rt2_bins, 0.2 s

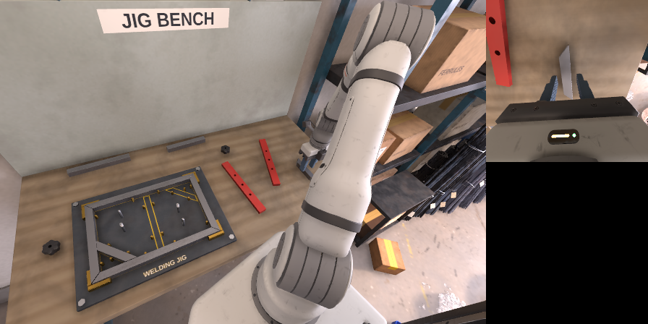R 305 -427 24, 0 0 -100, -20 -98 0, 38. Base. Camera 57 222 671, 46 -51 -73, -65 -76 12

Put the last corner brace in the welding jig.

0 128 128 123 128 128 128 168 128 128 128
